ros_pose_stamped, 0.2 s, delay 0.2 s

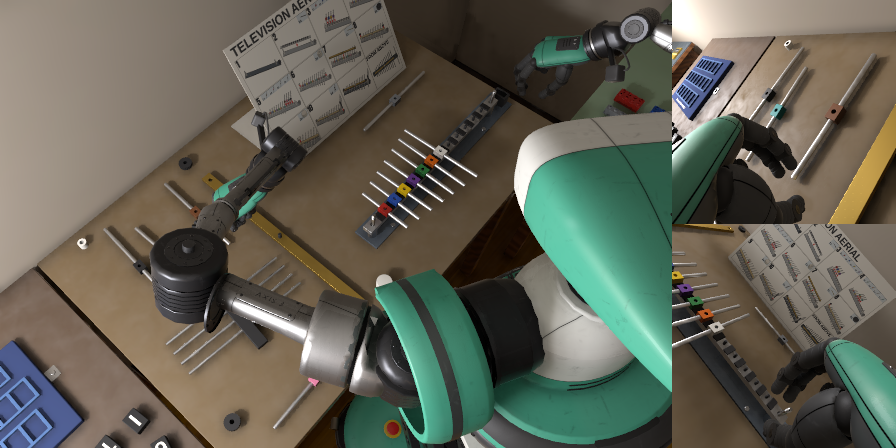R 506 -270 987, 5 7 -100, 62 78 8, 24, tips 15 28 124, 24 67 125, 6 66 125, -10 40 66, -21 39 60. L 487 366 868, 0 2 -100, 2 -100 -2, 24, tips 15 -28 124, 24 -66 125, 7 -67 126, -10 -40 66, -21 -39 60. Base. Camera -100 360 1835, 46 -16 -87, -33 -95 0
right_pose: {position: {x: 0.5057, y: -0.2703, z: 0.9873}, orientation: {x: 0.330, y: 0.943, z: 0.039, w: 0.011}}
right_gripper: {position: 0.0238}
right_thumb: {thumb_x: 0.0151, thumb_y: 0.0277, thumb_z: 0.1244}
right_index: {index_x: 0.0235, index_y: 0.0666, index_z: 0.1255}
right_middle: {middle_x: 0.0065, middle_y: 0.0663, middle_z: 0.1250}
right_ring: {ring_x: -0.0099, ring_y: 0.0400, ring_z: 0.0658}
right_little: {little_x: -0.0211, little_y: 0.0388, little_z: 0.0598}
left_pose: {position: {x: 0.4870, y: 0.3662, z: 0.8684}, orientation: {x: -1.000, y: -0.008, z: 0.001, w: 0.012}}
left_gripper: {position: 0.0240}
left_thumb: {thumb_x: 0.0155, thumb_y: -0.0275, thumb_z: 0.1240}
left_index: {index_x: 0.0242, index_y: -0.0662, index_z: 0.1250}
left_middle: {middle_x: 0.0068, middle_y: -0.0669, middle_z: 0.1256}
left_ring: {ring_x: -0.0097, ring_y: -0.0402, ring_z: 0.0658}
left_little: {little_x: -0.0214, little_y: -0.0387, little_z: 0.0597}
base: {forward: 0.0000, left: 0.0000, turn_left: 0.000}

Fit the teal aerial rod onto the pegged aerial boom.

right_pose: {position: {x: 0.5057, y: -0.2704, z: 0.9869}, orientation: {x: 0.330, y: 0.943, z: 0.039, w: 0.011}}
right_gripper: {position: 0.0234}
right_thumb: {thumb_x: 0.0151, thumb_y: 0.0286, thumb_z: 0.1242}
right_index: {index_x: 0.0235, index_y: 0.0667, index_z: 0.1255}
right_middle: {middle_x: 0.0064, middle_y: 0.0657, middle_z: 0.1252}
right_ring: {ring_x: -0.0099, ring_y: 0.0401, ring_z: 0.0657}
right_little: {little_x: -0.0208, little_y: 0.0387, little_z: 0.0598}
left_pose: {position: {x: 0.4831, y: 0.4735, z: 0.8561}, orientation: {x: -0.965, y: -0.260, z: 0.005, w: 0.015}}
left_thumb: {thumb_x: 0.0153, thumb_y: -0.0277, thumb_z: 0.1240}
left_index: {index_x: 0.0242, index_y: -0.0660, index_z: 0.1255}
left_middle: {middle_x: 0.0068, middle_y: -0.0676, middle_z: 0.1249}
left_ring: {ring_x: -0.0098, ring_y: -0.0403, ring_z: 0.0656}
left_little: {little_x: -0.0210, little_y: -0.0391, little_z: 0.0593}
base: {forward: 0.0000, left: 0.0001, turn_left: 0.000}
